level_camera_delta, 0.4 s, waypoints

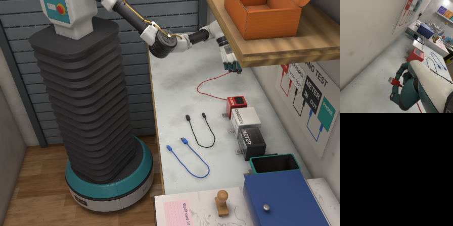R 278 843 1318, 20 98 -1, 20 -5 -98, 4, tips 18 33 106, 21 59 108, 6 45 62, -10 42 56, -22 42 51. Base. Camera 907, -2 63 77, 100 4 0

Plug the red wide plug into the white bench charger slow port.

R518455588502442510496t503517490i501484489m500499500r500500500l501500500 B500500500
